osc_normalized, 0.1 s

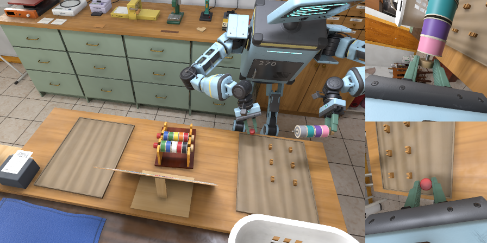R 536 -135 103, 35 36 -86, 16 -93 -33, 25. L 581 165 205, 92 -11 -38, -39 -10 -91, 30. Base. Camera 1321 -346 955, -68 -10 -73, -15 99 0

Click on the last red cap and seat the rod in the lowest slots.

[0.029, 0.037, 0.072, 0.154, 0.093, -0.076, 0.99, 0.000, 0.000, 0.000, 0.000, 0.000, 0.000, 1.00, 0.000, 0.000, 0.000]
